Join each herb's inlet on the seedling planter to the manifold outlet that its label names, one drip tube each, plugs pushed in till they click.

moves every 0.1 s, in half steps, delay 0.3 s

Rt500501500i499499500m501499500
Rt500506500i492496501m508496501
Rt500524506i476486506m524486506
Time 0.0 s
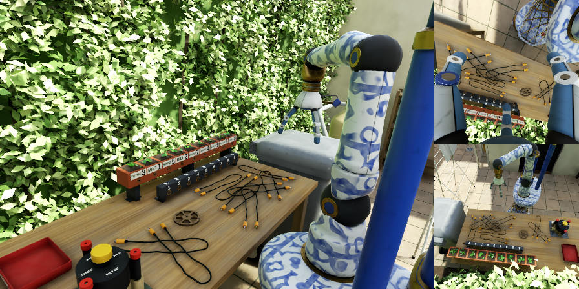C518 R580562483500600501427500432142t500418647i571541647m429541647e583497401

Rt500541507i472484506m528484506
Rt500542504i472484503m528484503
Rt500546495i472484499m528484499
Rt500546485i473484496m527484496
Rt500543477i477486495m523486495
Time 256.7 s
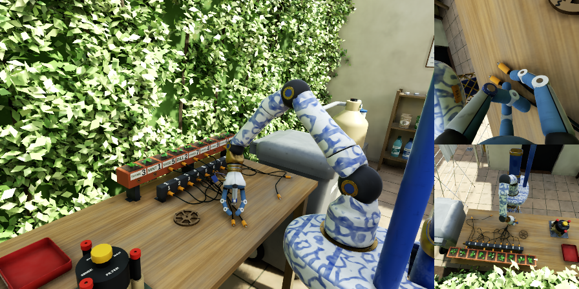C518 R521640473500582443501557582024t500529602i513508647m486508646e566528476

Rm500500501
Ri501503501m500502502
R501502498i502505502m500504503
Ri503507503m499506503
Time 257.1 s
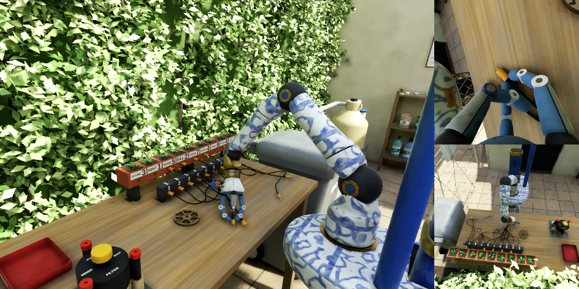C518 R521644470501582443498557582022t500529602i513506646m487506646e563530476

Ri502507503m500506503
Ri479491486m520491486
Ri477489484m521490485
Ri480490486m517491487
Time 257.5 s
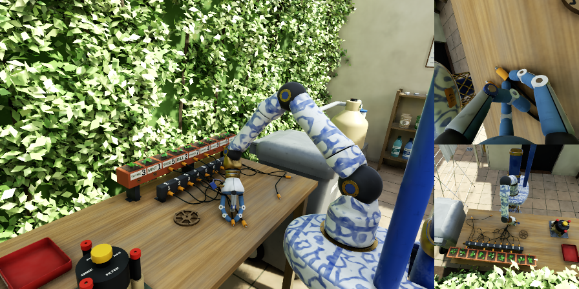C518 R521644470501582443498557582022t500529602i513507646m488506647e563530476

Ri483496490m515497491
Ri484499491m515500492
Ri484499492
hold
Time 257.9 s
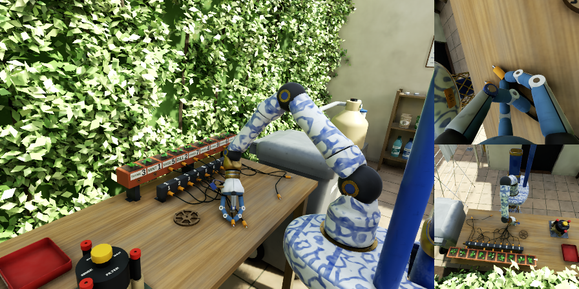C518 R521645470501582443498557582014t500529602i508500642m492499643e563530476

hold
hold
hold
R500494500497502501500
R498466503483504501500
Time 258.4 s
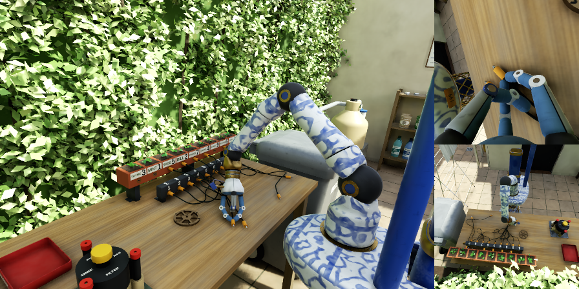C518 R521644470501582443498557582014t500529602i508501643m492500643e563530476

R493438507466512501500
R478430514453528505500
R461434519447546508500
R444448525454560510500
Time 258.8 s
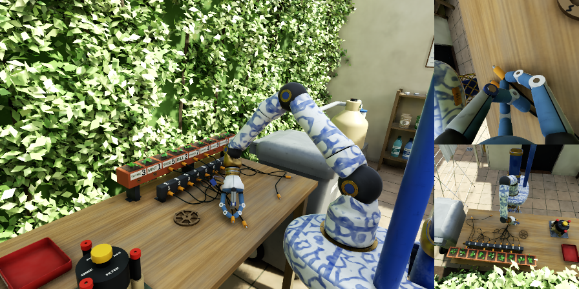C518 R520639470500577436500564577014t500529602i508501643m492500643e564530478

R431464531472572510500
R426474532489578505500
R426478532500582500500
R428484531506584494500
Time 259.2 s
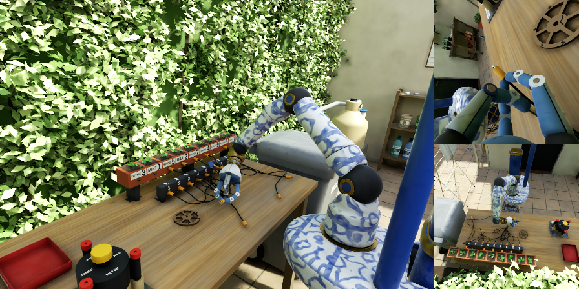C518 R509626474468552421519585548014t500529602i508501643m492500643e571535486

R430486533508584488500
R431488535508584484500
R429490537508584481500
R429492537506582477500
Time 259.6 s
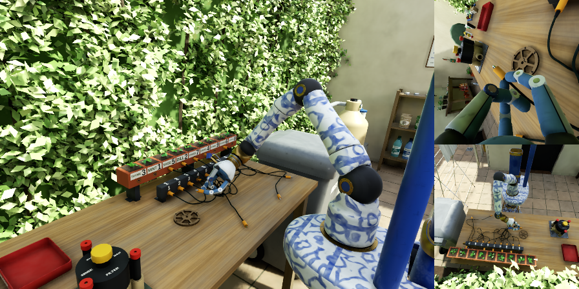C518 R492622482429553453544585529014t500529602i508501643m492500643e578527483

R428496539502580472500
R424498541496578471500
R421496543493574471500
R421498543492566476500
